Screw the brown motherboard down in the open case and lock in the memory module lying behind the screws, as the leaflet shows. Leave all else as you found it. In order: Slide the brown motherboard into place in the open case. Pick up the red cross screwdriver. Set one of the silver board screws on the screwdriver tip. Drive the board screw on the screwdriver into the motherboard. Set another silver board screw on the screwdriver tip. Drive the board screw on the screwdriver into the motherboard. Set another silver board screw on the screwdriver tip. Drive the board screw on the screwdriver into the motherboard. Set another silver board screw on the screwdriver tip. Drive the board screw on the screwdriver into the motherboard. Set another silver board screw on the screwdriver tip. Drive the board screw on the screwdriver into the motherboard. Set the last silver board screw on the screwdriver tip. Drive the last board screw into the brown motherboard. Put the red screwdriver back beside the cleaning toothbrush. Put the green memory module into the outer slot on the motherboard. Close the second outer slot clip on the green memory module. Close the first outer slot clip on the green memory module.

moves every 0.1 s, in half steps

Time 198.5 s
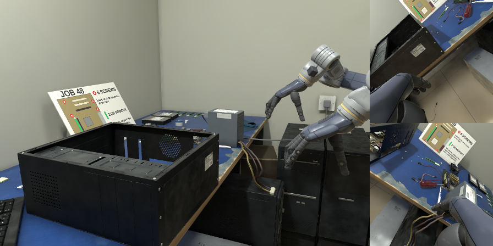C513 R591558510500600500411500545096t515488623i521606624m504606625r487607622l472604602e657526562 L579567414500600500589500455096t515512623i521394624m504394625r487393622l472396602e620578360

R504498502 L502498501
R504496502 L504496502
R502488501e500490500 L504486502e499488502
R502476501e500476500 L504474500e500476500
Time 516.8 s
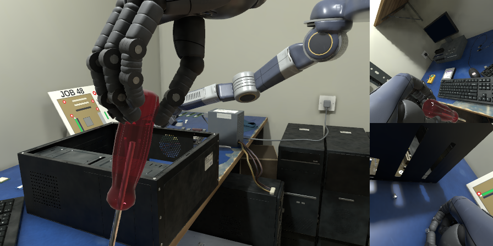C513 R462604528500600500406500467000t518539606i519552607m507544574r490540566l479539560e557532519 L494512315476596487589527536022t514470624i520431625m503434625r487438621l472435609e600482295

R502502501t500504500
Rt500499500
Rt500502498i500498499m499500499r500500499l500500499
Rt501503498i501496498m500500497r500500497l500500497
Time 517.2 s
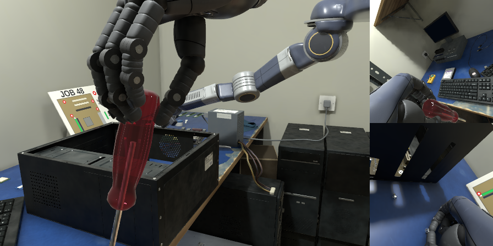C513 R462604528500600500406500467000t517539606i519551607m506544573r490540565l479539559e557532518 L494512315476596487589527536022t514470624i520431625m503434625r487438621l472435609e600482295

Ri501497499
Rm500500497r500500497
Ri500497499m500500497r500500497l501501498
Rm500500497l501501498
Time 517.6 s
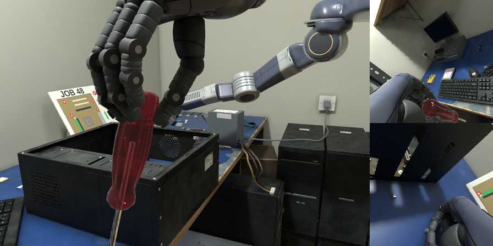C513 R462604528500600500406500467000t518539606i519551607m507544569r490540561l479540556e557532518 L494512315476596487589527536022t514470624i520431625m503434625r487438621l472435609e600482295

Rm500500497r500500497l500501498
R502498501
R503492499m500500497r500501498l500500498
R504486500
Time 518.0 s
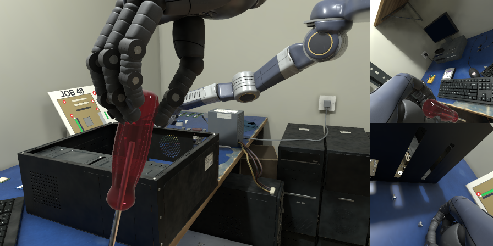C513 R462603528500600501406500467000t518540606i519550607m507544566r491541559l479540554e557532519 L494512316476596487589527536022t514470624i520431625m503434625r487438621l472435609e600482295

R504476500t500504498i501497498m500501498r499501499l500501498
R503466499r499501499
R503452499
R504444500r500501499
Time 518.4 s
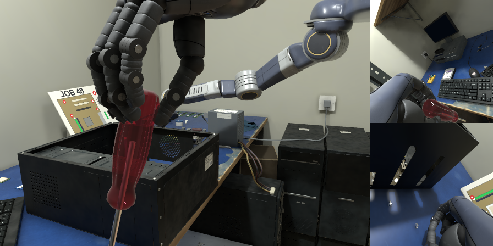C513 R462595528500600501406500467000t518540606i520550607m507545564r490542558l478542552e560531522 L494512316476596487589527536022t514470624i520431625m503434625r487438621l472435609e600482295

R503462499
hold
Rt500502499i500498499m500500501r500500501l501499501
Rm500499502r500500502
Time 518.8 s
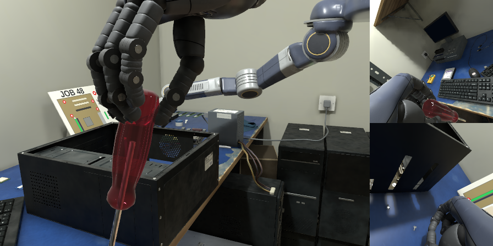C513 R462592528500600501406500467000t518540606i520551607m507545565r490542558l479541553e561529524 L494512316476596487589527536022t514470624i520431625m503434625r487438621l472435609e600482295

Rt500501499i500499499l501499502
R504498502i500499499m500499502r500500502
Rl500500501
Rl500500501
